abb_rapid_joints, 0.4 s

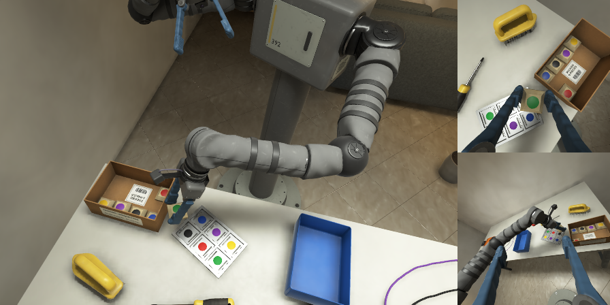R joints 67 46 -25 140 -127 98 30, 422 -84 449, 52 69 -50, 56 -72 -41, 124. L joints 72 21 -73 77 -146 91 -8, 688 54 112, 34 -17 -92, -56 -83 -5, 48. Camera 915 378 853, -51 -36 -78, -64 76 7
T_ROB_R: MoveAbsJ [67.1,46.2,-24.9,140.3,-126.6,98.5,29.7], vmax, fine, tool0;
T_ROB_R: g_MoveTo 124.0;
T_ROB_L: MoveAbsJ [72.0,20.8,-72.7,77.1,-145.6,90.5,-8.0], vmax, fine, tool0;
T_ROB_L: g_MoveTo 48.5;

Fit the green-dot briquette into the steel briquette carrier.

T_ROB_R: MoveAbsJ [67.3,46.2,-25.0,140.3,-126.7,98.6,29.7], vmax, fine, tool0;
T_ROB_L: MoveAbsJ [71.0,31.8,-77.1,85.2,-150.4,87.0,14.3], vmax, fine, tool0;
T_ROB_L: g_MoveTo 38.4;
